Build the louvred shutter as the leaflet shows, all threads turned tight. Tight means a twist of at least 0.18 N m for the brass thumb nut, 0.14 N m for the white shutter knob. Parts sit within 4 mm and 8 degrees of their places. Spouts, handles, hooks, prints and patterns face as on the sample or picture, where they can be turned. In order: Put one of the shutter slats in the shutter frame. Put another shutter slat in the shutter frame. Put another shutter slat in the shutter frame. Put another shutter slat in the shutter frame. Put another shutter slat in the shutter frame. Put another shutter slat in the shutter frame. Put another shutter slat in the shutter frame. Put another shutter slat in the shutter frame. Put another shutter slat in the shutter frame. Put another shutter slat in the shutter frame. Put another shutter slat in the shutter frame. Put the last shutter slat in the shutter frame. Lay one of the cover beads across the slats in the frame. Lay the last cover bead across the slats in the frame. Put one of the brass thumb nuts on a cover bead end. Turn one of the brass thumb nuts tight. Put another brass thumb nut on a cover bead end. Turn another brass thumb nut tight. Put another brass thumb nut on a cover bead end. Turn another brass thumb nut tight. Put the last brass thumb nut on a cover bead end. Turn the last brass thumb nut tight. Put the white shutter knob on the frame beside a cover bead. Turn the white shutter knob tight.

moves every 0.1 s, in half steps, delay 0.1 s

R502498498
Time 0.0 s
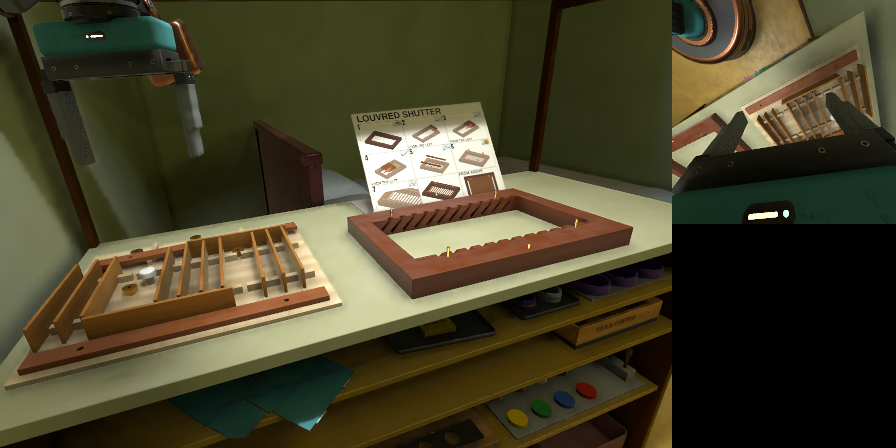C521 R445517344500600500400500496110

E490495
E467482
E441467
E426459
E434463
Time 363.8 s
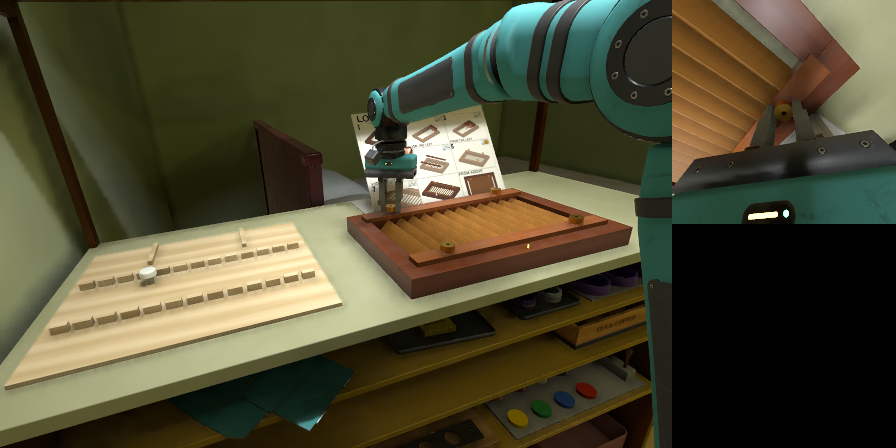C521 R528574447500600500411500546024

R500498497500646500500
R500498497500646500500
R501498498500648500500
R501498498500648500500
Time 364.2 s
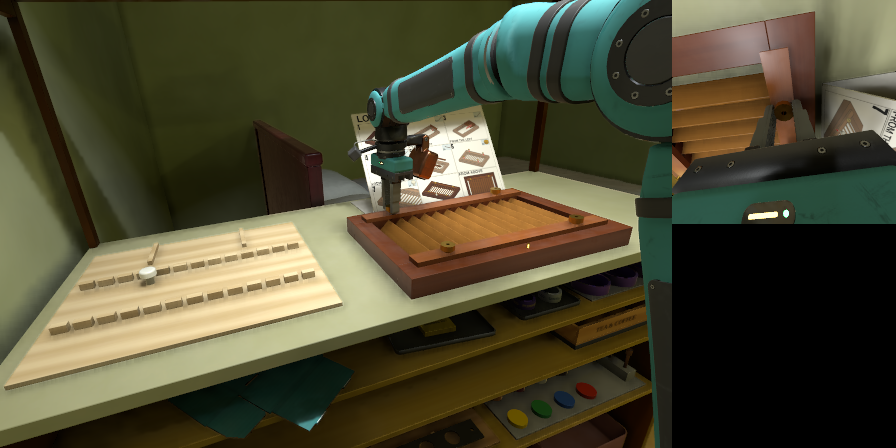C521 R528574447500600500471500596024

R500498498500648500500
R500498498500646500500
R501498497500632500500
R501498497498556501500
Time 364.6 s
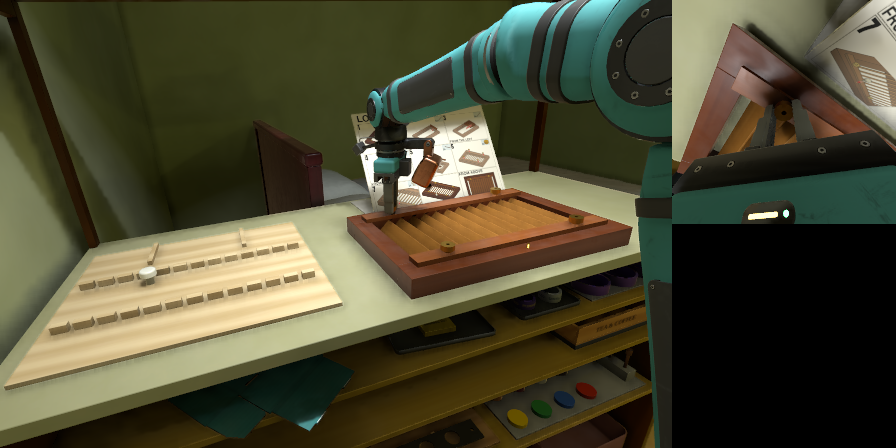C521 R528574447500600500550499587024

R500496497498470501511
R500496497499398501500
R501496499500366500500
R502498499500356500500
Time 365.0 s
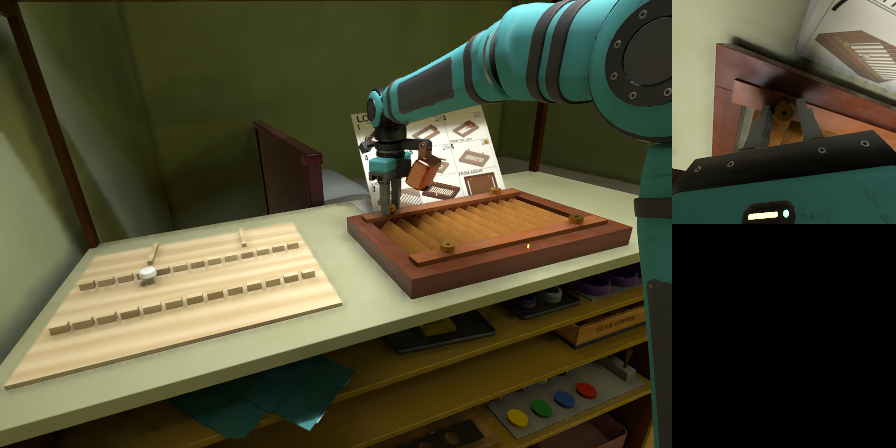C521 R528574447500600500557500582035

R502498499502352499500
R502498498500352500500
R502498498500352500500
R500496498500354500500
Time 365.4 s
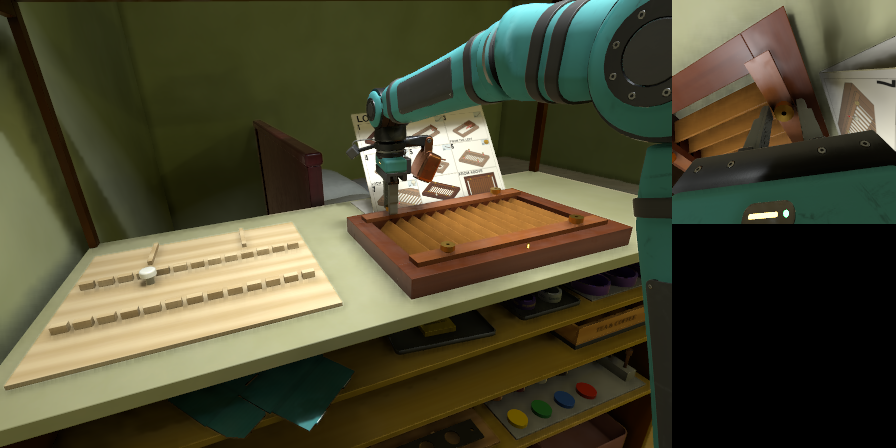C521 R528574447500600500480500598035

R501498498502354501500
R501496498502354501500
R503498497501352501500
R502496499500352500500
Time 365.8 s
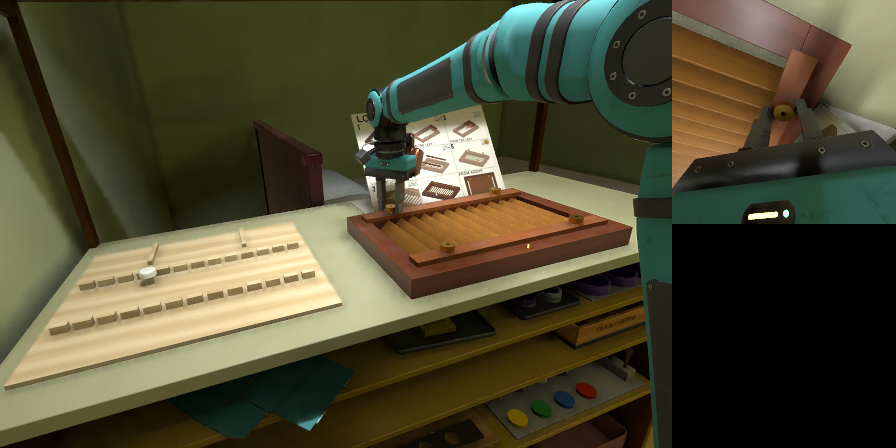C521 R527574447500600500416500554035

R501498497500352500500
R502496498500354500500
R502498498500354500500
R502496499500354500500
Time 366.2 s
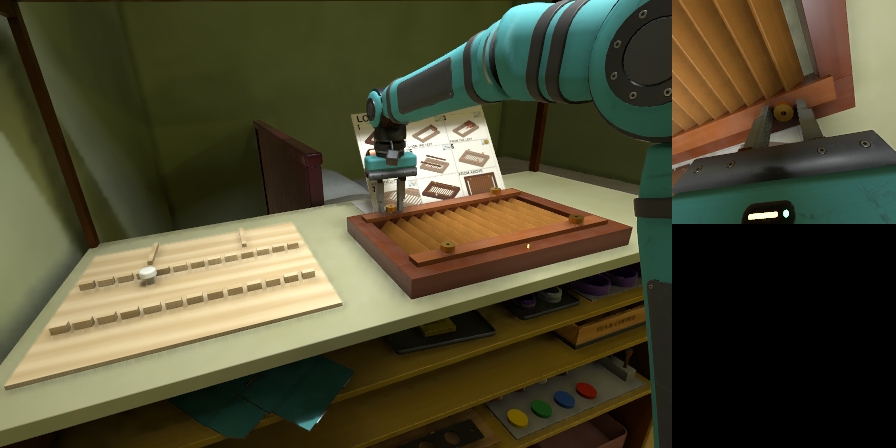C521 R528574447500600500403500476035

R501498498500354500500
R501498498500354500500
R502498499500354500500
R502498499500352500500
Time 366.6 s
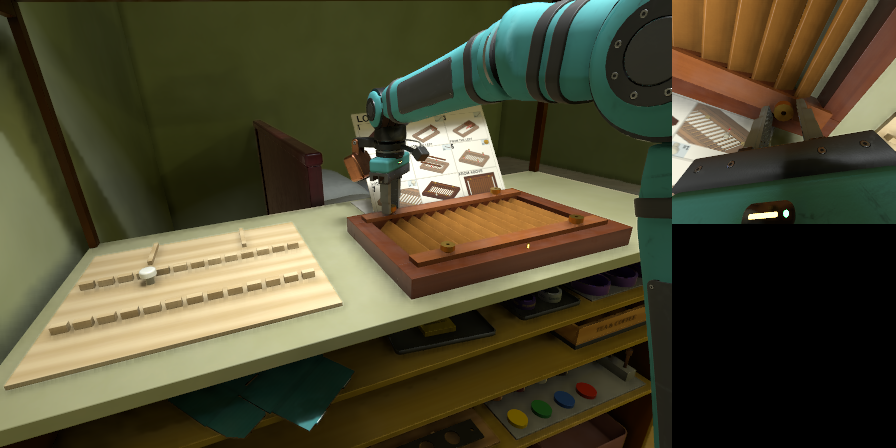C521 R528574447500600500450500413035

R501496497500352500500
R502496498498352500500
R502496498498354500500
R501498498500354500500
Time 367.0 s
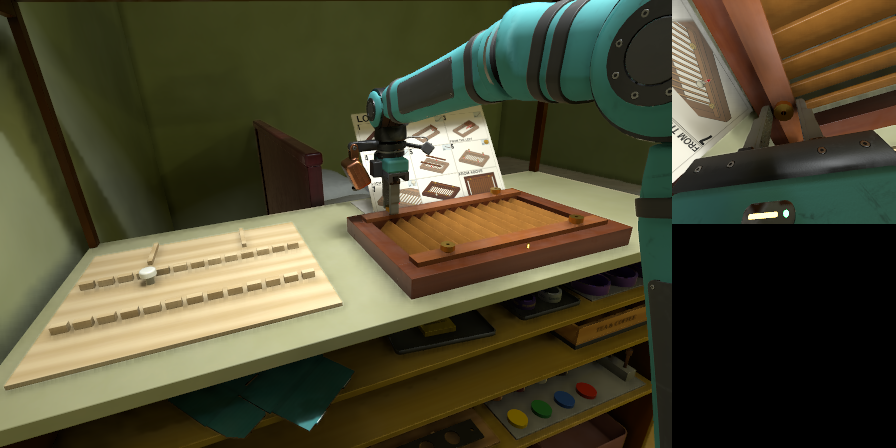C521 R528574447500600500529500404035

R501498498500354500500
R501498498500354500500
R502496499500360500500
R502498499500398500500
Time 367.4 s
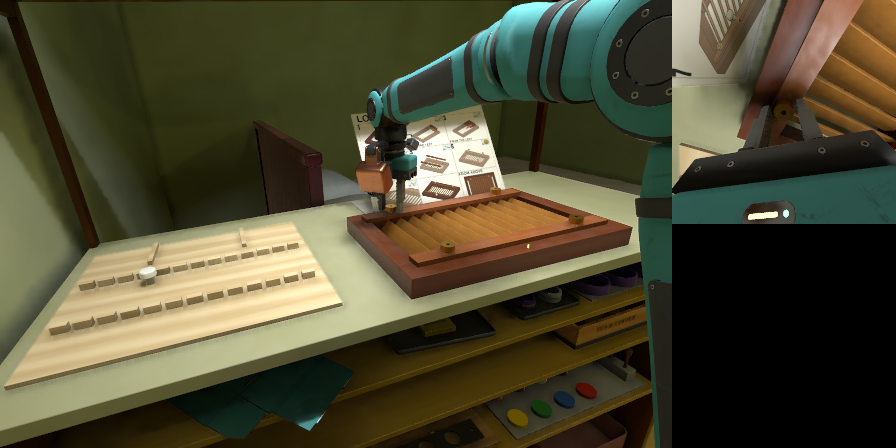C521 R528574447500600500589500454035

R501498498500442500500
hold
hold
hold
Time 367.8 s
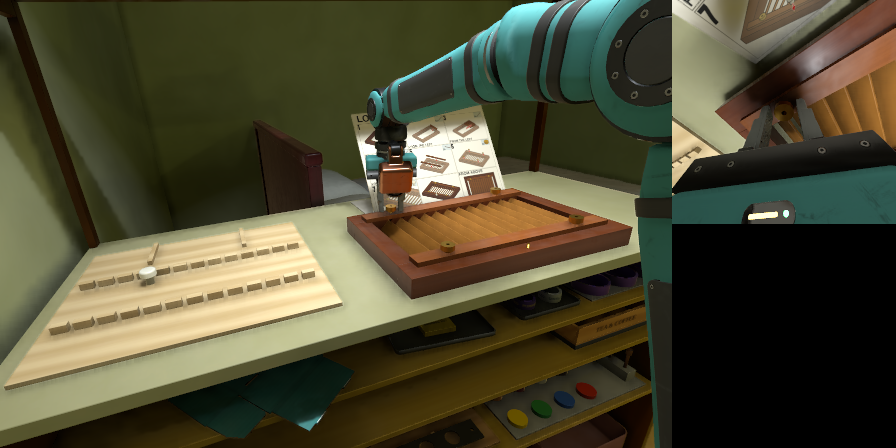C521 R528574447500600500600500497035

R502496498500500500500
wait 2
R500498498500544500486
R500498498500590500500
R500498498500628500500
R502498498500642500500
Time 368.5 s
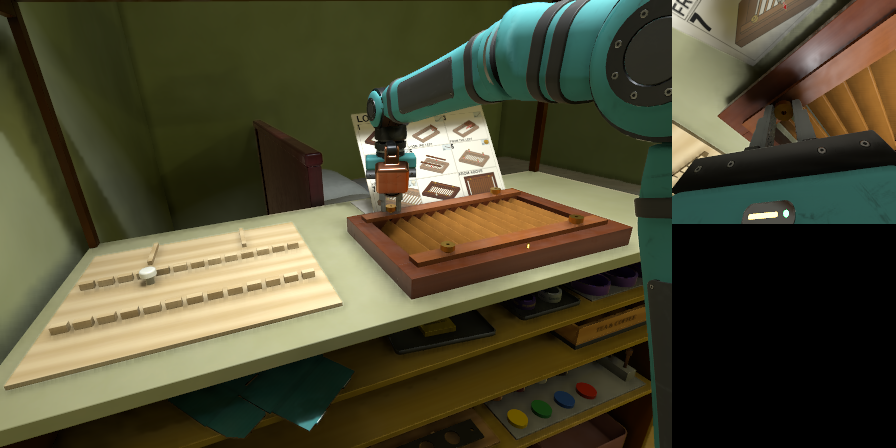C521 R528574447500600500598500481024

R502498499500646500500
R502498499500648500496
R501498499501648501500
R501498498502648501500
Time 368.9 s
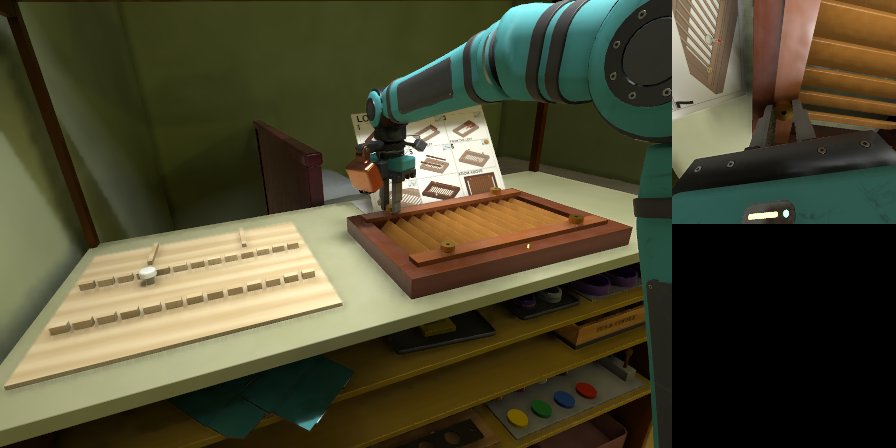C521 R528574447500600500556500417024

R501498498502646501500
R502498498500646500500
R502498498500646500500
R502498498500648500500
